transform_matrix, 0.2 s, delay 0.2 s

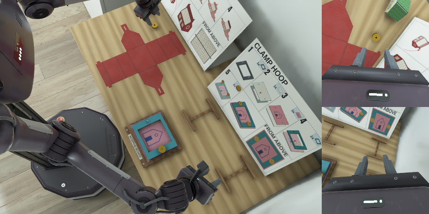R 580 -335 186, 67 21 -71, 56 -77 30, 40. L 499 363 92, 25 7 -96, 71 66 23, 46. Base. Camera 381 -424 1134, 8 34 -94, 99 -16 2
right matrix: 0.485 0.561 0.671 0.580 0.599 -0.772 0.213 -0.335 0.638 0.298 -0.710 0.186; gripper: 0.040
left matrix: -0.655 0.711 0.255 0.499 0.745 0.663 0.065 0.363 -0.123 0.233 -0.965 0.092; gripper: 0.046
base: 0.000 0.000 0.000

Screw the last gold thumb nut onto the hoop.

right matrix: 0.484 0.561 0.671 0.581 0.598 -0.772 0.214 -0.335 0.639 0.298 -0.710 0.186
left matrix: -0.737 0.676 0.008 0.510 0.676 0.737 0.000 0.385 -0.006 0.005 -1.000 0.039
